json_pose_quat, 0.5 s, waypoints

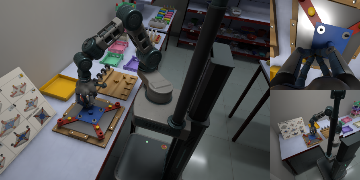R 420 157 58, 0 0 -100, 55 84 0, 11, tips 0 -13 158, 15 0 157, 0 17 158, -15 0 158. Base. Camera 23 777 754, 17 -75 -63, -95 -29 9
{"arm": {"position": [0.420, 0.157, 0.058], "rotation": [0.000, 0.284, 0.959, 0.000], "gripper": 0.011, "thumb": [0.000, -0.013, 0.158], "index": [0.015, 0.000, 0.157], "middle": [0.000, 0.017, 0.158], "ring": [-0.015, 0.000, 0.158]}, "base": [0.000, 0.000, 0.000]}

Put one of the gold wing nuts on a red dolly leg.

{"arm": {"position": [0.420, 0.157, 0.057], "rotation": [0.000, 0.284, 0.959, -0.001], "gripper": 0.050, "thumb": [0.000, -0.038, 0.158], "index": [0.038, 0.000, 0.157], "middle": [0.000, 0.037, 0.158], "ring": [-0.038, 0.000, 0.157]}}
